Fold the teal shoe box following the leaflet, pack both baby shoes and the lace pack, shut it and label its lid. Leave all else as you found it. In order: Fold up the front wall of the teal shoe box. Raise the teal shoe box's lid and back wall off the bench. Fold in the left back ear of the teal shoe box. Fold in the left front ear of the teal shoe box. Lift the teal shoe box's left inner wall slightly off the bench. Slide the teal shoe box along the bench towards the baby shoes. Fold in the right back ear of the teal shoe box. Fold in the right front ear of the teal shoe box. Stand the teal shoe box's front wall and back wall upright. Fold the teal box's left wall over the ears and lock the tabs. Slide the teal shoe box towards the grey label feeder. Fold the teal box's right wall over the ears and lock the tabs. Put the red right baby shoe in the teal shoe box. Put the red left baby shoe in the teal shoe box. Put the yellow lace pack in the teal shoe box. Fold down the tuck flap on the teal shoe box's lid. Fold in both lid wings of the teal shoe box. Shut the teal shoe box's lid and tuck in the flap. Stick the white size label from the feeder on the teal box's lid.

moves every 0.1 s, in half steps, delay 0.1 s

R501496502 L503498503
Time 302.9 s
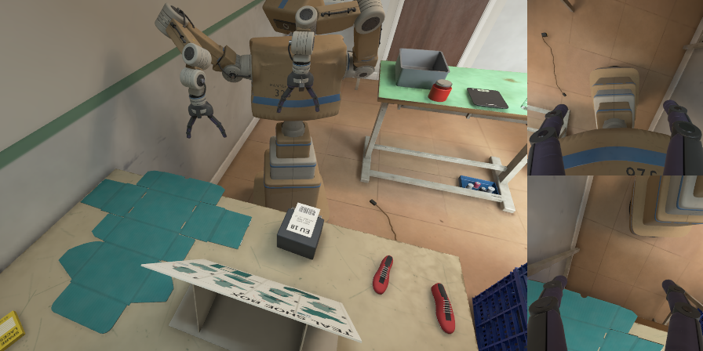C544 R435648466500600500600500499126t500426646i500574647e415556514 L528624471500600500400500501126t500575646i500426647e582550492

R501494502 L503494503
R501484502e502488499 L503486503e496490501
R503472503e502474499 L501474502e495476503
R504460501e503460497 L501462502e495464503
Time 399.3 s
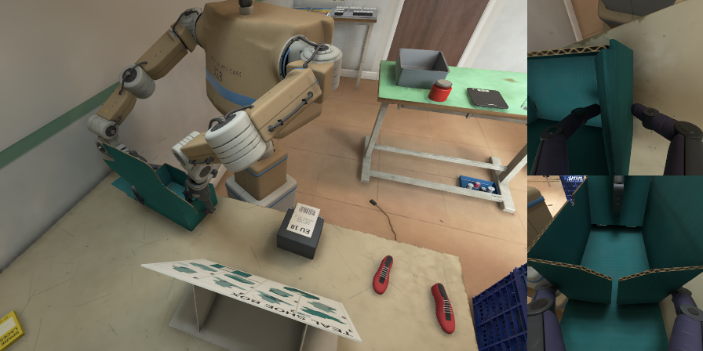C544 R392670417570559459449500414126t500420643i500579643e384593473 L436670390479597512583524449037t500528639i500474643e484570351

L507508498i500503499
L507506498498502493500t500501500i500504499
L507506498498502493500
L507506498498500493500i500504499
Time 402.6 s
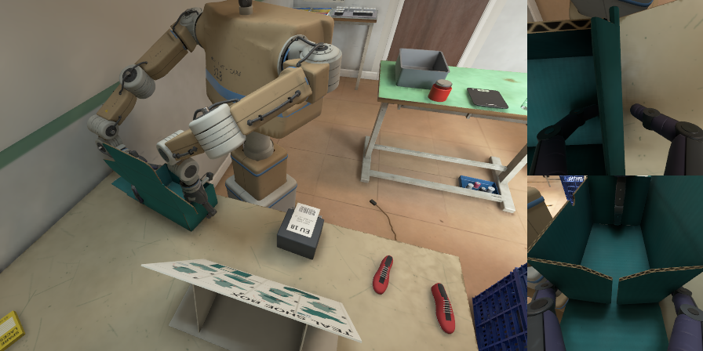C544 R392670417570559459449500414126t500420643i500579643e384593473 L439676389503600504585500447038t500528638i500473641e474572363

Li500505499
hold
hold
L504504499
hold
Rt500509504i500482507
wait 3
L506508500t500501500i500503500
Rt500507503i500484505 L506514500t500503500i500500501
Ri500486505 L506518500t500504501i500498501
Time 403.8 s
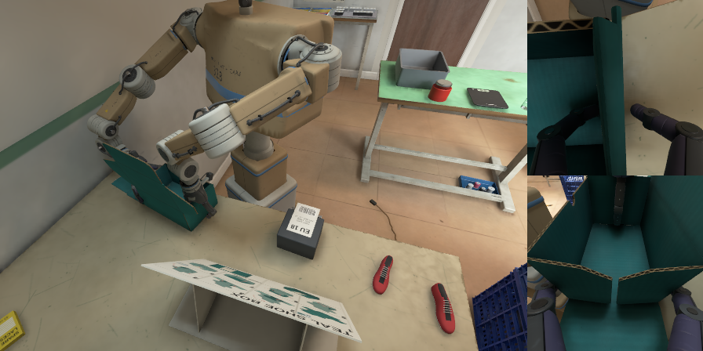C544 R392670417570559459449500414126t500419643i500579644e384593473 L439676389503600504585500447038t500528638i500473641e474572363

Rt500506503i500487505 L506520500t500504501i500497501
L507524498t500504501i500496500
Rt500505502 L506526500
R504498501i500487505 Li500497500
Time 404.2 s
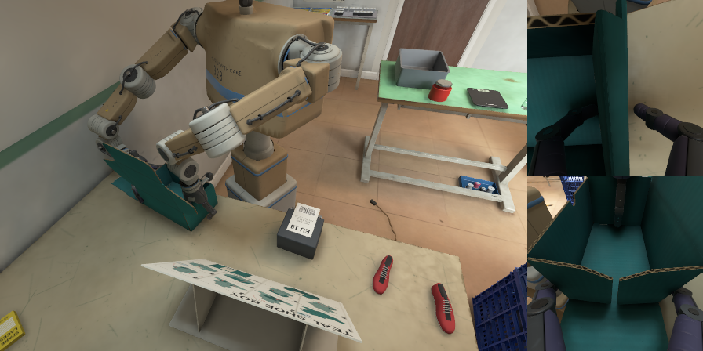C544 R392670418570559459449500414126t500419643i500580643e384593473 L439676388503600503585499447047t500533639i500469642e473572364

Rt500504502i500488505 Lt500501500
Li500498501
Lt500501501
hold
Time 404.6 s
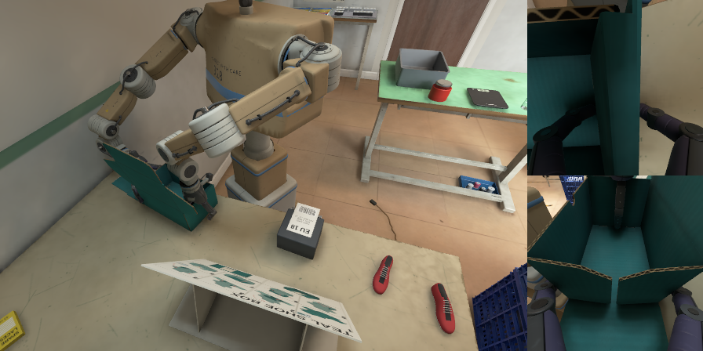C544 R392670417570559459449500414126t500419642i500580643e384593473 L439677389503600503585499447051t500534639i500467643e473573365

Ri500490504 Lt500501500i500499500
Rt500502501i500495502 L509522498t500501500i500498500
Rt500499500i500501500 Lt500502500
Rt500497498i500503498 L509524498i500498500
Rt500495497i500504497
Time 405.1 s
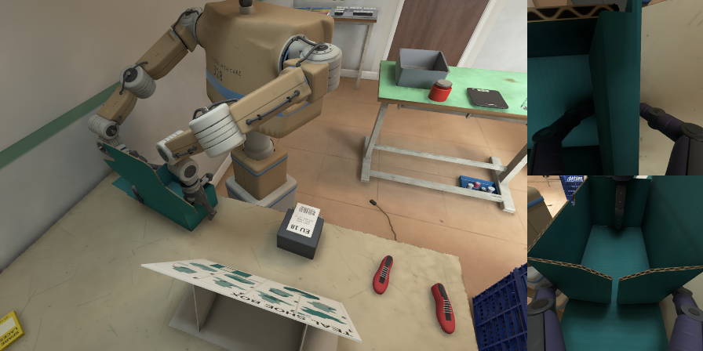C544 R392670418570559459449500414126t500418642i500581643e384593473 L439677388503600503585499447055t500536640i500464643e473573365

Rt500488490i500512491 Lt500501500i500498501
Rt500482485i500522485 L511522499
Ri500518488
Li500498501
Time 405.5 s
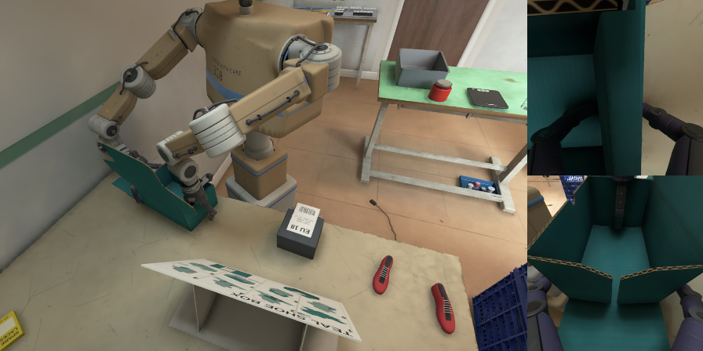C544 R392671418570559459449500414126t500407634i500592636e385593473 L439677389503600503585499447056t500537640i500465642e473573365

Rt500498498i500502498
hold
hold
R506496500
hold
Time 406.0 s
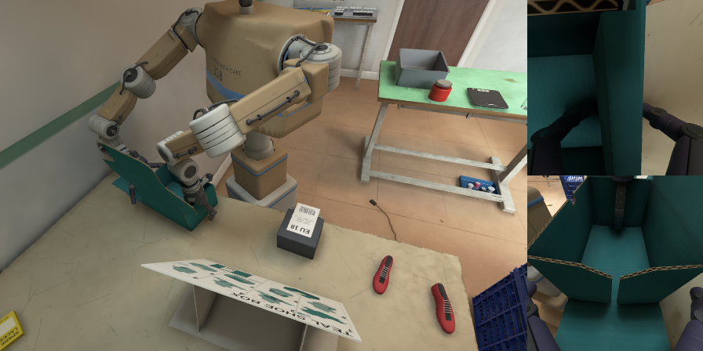C544 R392671418570559459449500414126t500398626i500601630e384593473 L439678389503600503585499447056t500537640i500465642e473573365

hold
Li500498501
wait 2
L511524499t500499500i500500501
Lt500495499i500506500
L511526499t500491497i500512498
Lt500491497i500514498
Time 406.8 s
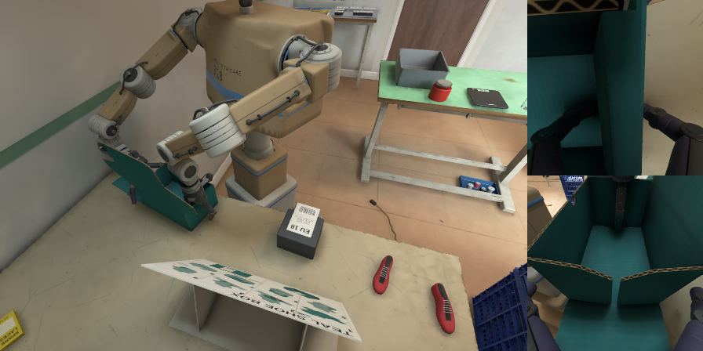C544 R392671418570559459449500414126t500398626i500601630e384593473 L439678389503600503585499447053t500535639i500465642e473573365

hold
Li500507498
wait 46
Rt500506505i500493504 L513520504502498499500
Rt500512510i500487508 L515514506502496499500
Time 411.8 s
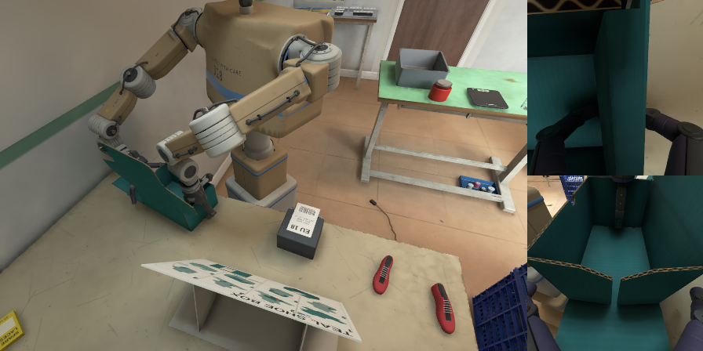C544 R392671417570559459449500414126t500398626i500601630e384593473 L439678389503600503585499447038t500527637i500472641e473573365

Rt500512510i500487509 L514510508
Rt500513510i500488508 L515506506
Rt500512509i500487509
Rt500512508i500486508
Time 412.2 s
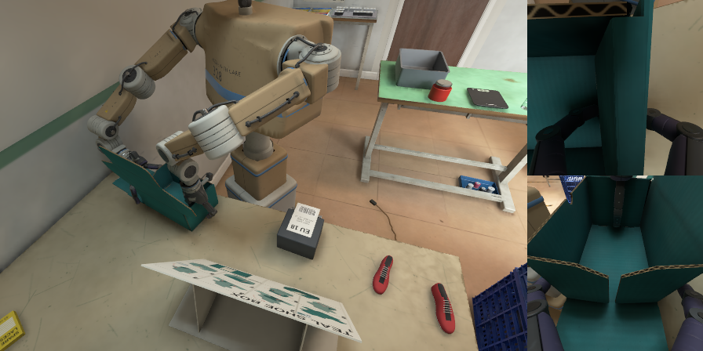C544 R392671417570559459449500414126t500411637i500588638e384593473 L439677389504600504586499448038t500527637i500472641e473573364

Rt500511506i500487506
Rt500502500i500495502 L505506504
Rt500507502i500489504 L505502504
Rt500512504i500482506 L506496502
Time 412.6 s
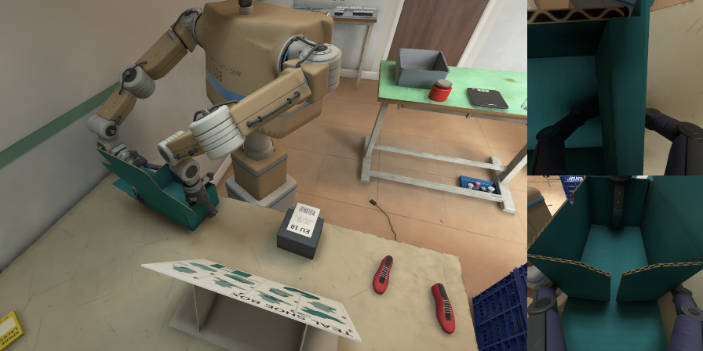C544 R392670417570559459449500414126t500418642i500580643e384593473 L440677389503600504586499448037t500527637i500473641e474573364

Rt500513505 L506490502
Rt500514506i500482506 L501484502501500504500
L491478508509500528500
L484474512515498548500e565490425
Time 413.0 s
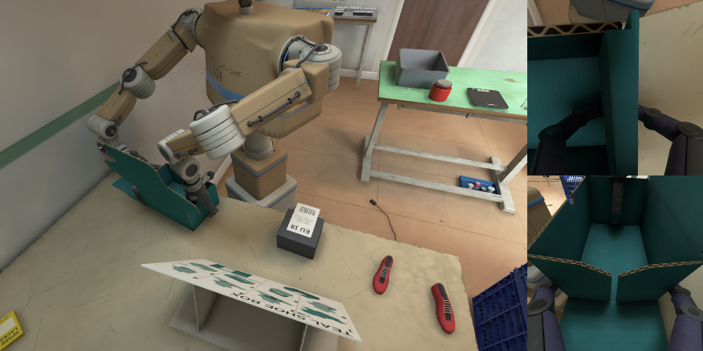C544 R392671417570559459449500414126t500420642i500578644e384593473 L440676390503600504586500448033t500527637i500477639e474572363

L489478509511498541500t500500499e554496443
L494486507t500499499i500501499
L494494507501500502500
Lt500496498
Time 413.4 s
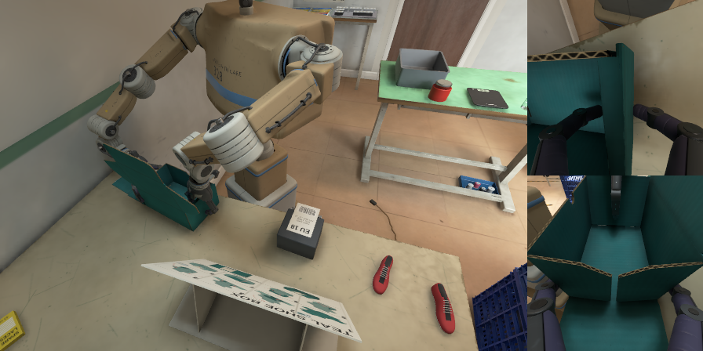C544 R392670417570559459449500414126t500420643i500578644e384593473 L438672391480597511583523449035t500530637i500478639e483571353

L499496502501500498500i500500499
hold
L499498502t500496498
Li500501499
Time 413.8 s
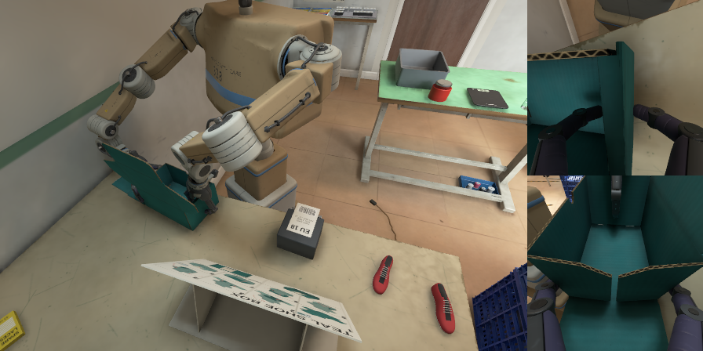C544 R392670417570559459449500414126t500420643i500578644e384593473 L437672392481598511583522449035t500530636i500478638e482571353

Lt500496497i500501498
L502498501503500497500t500492495i500507492
L502498501506502495500t500484490i500512487
L502500501502502492500i500510489
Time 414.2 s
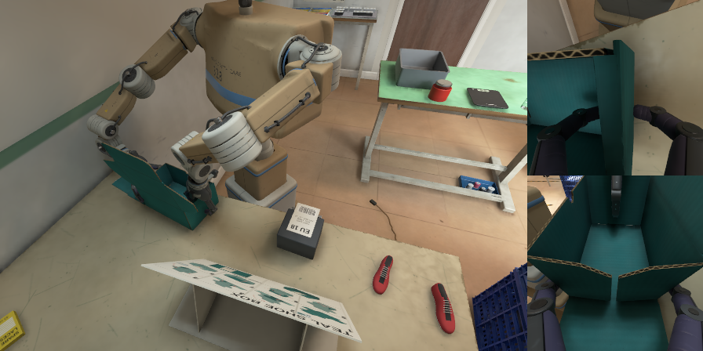C544 R392670418570559459449500414126t500420643i500578644e384593474 L437672392482598511584521450033t500529634i500480636e482571353

L499502502498500491500t500482493i500510494
L496504505496500493500i500504500
L494504507496500493500i500502502
L494502507496500493500
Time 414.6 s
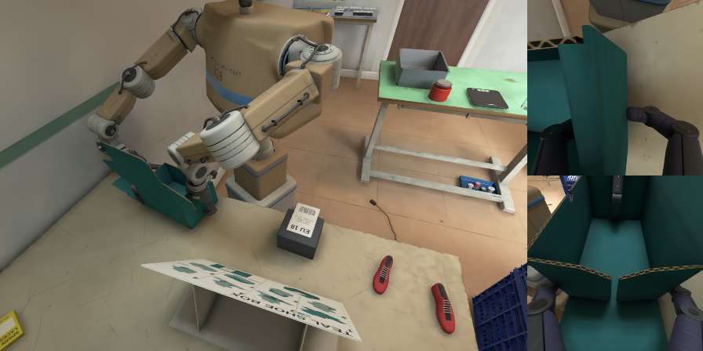C544 R391670418569559459449500414126t500420643i500578644e384592474 L438674391488599511585516449013t500520631i500490626e481572355

L494500507496500493500
hold
Lt500490494
hold
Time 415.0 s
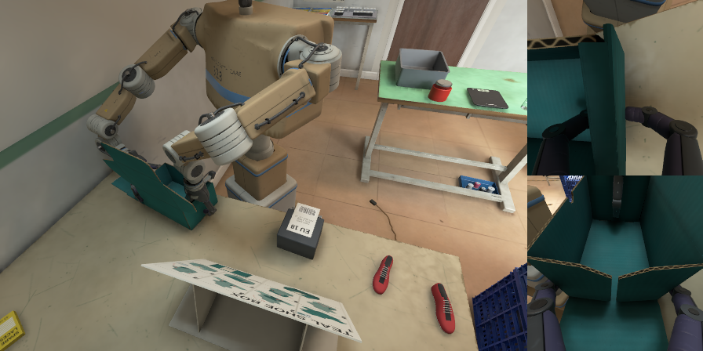C544 R391671418569559459449500414126t500420643i500578644e384592474 L438675391493599508585510449011t500518631i500490628e478572359

Li500500501
L496496505500500500500
L504500501498500493500
L514504496497500489500
L514506496496500486500
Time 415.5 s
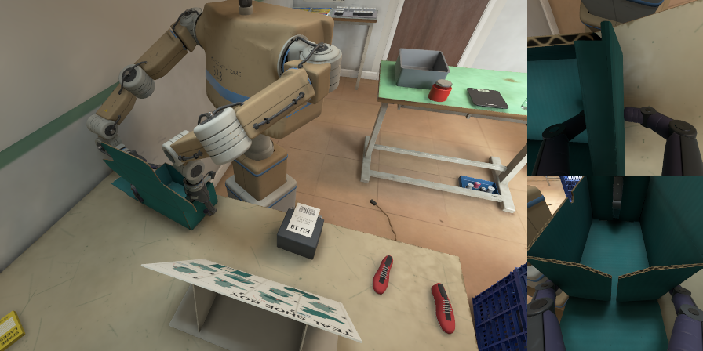C544 R391670418569559459449500414126t500420643i500578644e384592474 L439675390496600507585507448009t500516629i500489629e477572359

L509506498494500486500t500490495i500506499
L504504501t500492497
L501502502i500507498
Lt500493497i500507498
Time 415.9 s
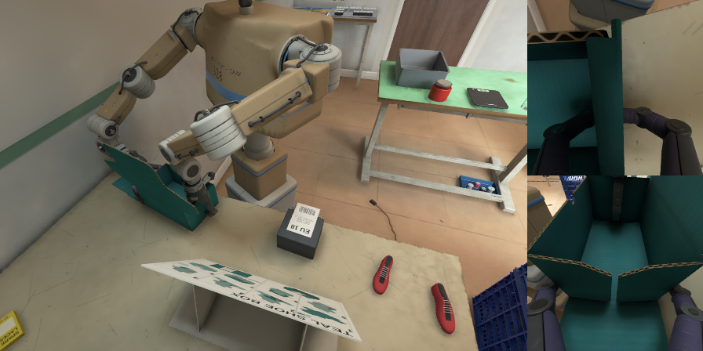C544 R392671418570559459449500414126t500420643i500578644e384593474 L441676389503600504586500448004t500511628i500490630e474573363

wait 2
Rt500511504i500488504 L499508502t500494497i500504499
Rt500509503i500491503 L501512502i500503499
Rt500507503i500493503 L501516502t500496500i500505497
Rt500505502i500493503 L499520502t500497500i500504497
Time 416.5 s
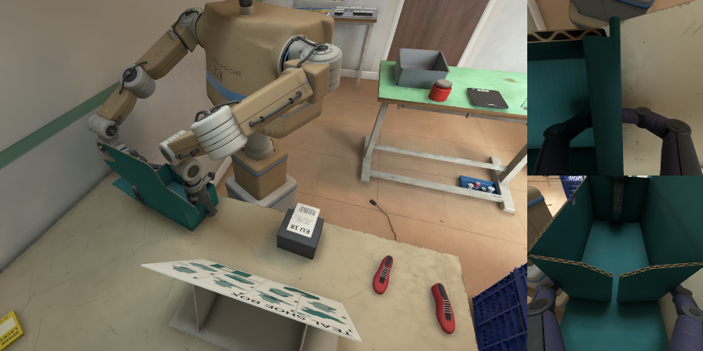C544 R392671418570559459449500414126t500421643i500579643e384593473 L441677389502600504586500448004t500511628i500489630e474573363

Ri500494503 L499522502i500504498
Rt500504502i500494503 L501524502i500503499
Rt500503502i500494503 Lt500497500i500502499
R505496497500500500500i500494503
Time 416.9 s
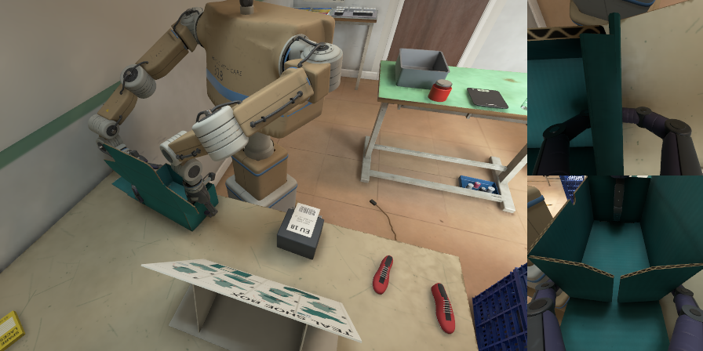C544 R392670418569559459449500414126t500420643i500581643e384593473 L441677389501600504586501448005t500511629i500490629e475573362

Rt500503501
L503524503
Rt500502501i500496502 Li500501500
Rt500501501i500499501 L503526503t500497500
Rt500499500i500501499 Lt500498500
Rt500497498i500503498
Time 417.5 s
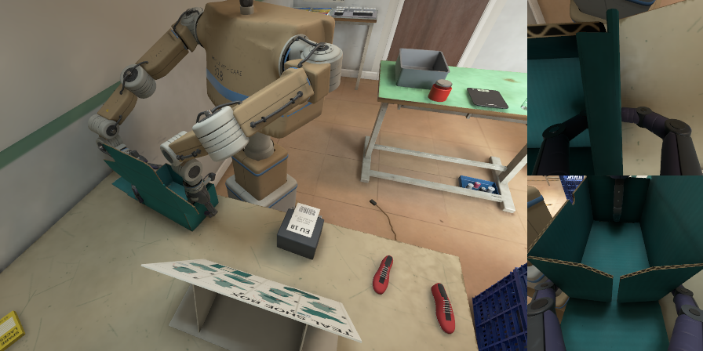C544 R392670418569559459449500414126t500419643i500582642e384593473 L440677389501600504586501448006t500512630i500490629e475574362

Rt500495496i500505496 Li500501500
Rt500482486i500518488 Li500500501
Rt500481484i500519487
Rt500485488
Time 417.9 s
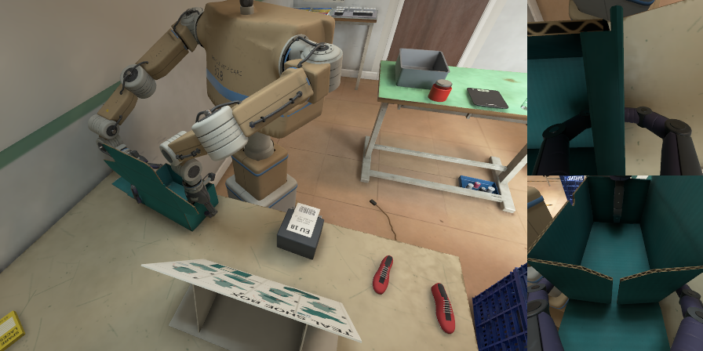C544 R392670417569559459449500414126t500408635i500591636e384593473 L440677389501600503586500448006t500512630i500489630e474574363

Rt500494495i500507495
Li500500499
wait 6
R501500502
hold
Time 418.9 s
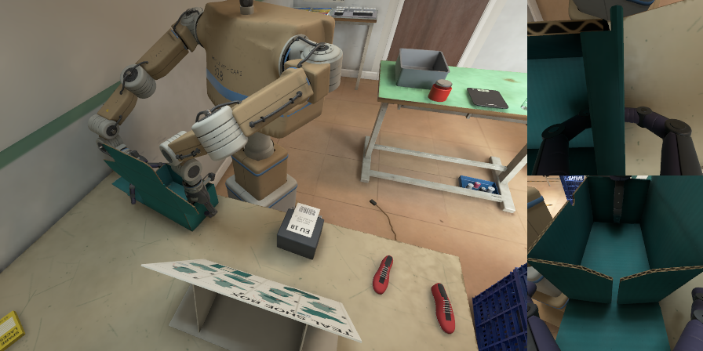C544 R392670417569559459449500414126t500398626i500602628e384593473 L440677389501600503586500448007t500512630i500489630e474574363

hold
hold
L505514506t500496498i500504498
L507504506501498496500t500493497i500508496
R502496501 L506498508t500490495i500512493
